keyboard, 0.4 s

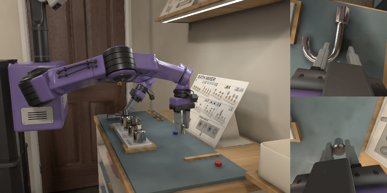R 148 306 1023, 1 100 0, 85 -1 53, 31. L -97 326 1430, -56 81 -16, -28 0 96, 44. Base. Camera 395, 0 17 98, 100 1 0

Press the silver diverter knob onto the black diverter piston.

R> a93 r46 s13 x30
